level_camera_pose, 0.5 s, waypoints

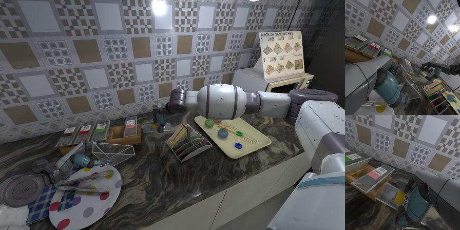R -87 500 601, -24 97 -9, -36 0 93, 27, tips 24 25 134, 25 89 135, 9 56 78. L -276 474 387, 84 43 33, 37 -2 -93, 52, tips 22 -23 153, 30 -95 155, 6 -96 154. Base. Head -34 35. Camera 595, 0 57 82, 100 0 0
R478625400476597491464500593027t500500500i500500500m500500500 L431619347584543533537498407052t500500500i500500500m500500500 B500500500 E500500

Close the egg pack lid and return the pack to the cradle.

R471625371457589482461500592011t502522493i503480492 L453628350585541533537498407037t504462489i499526494m500512497
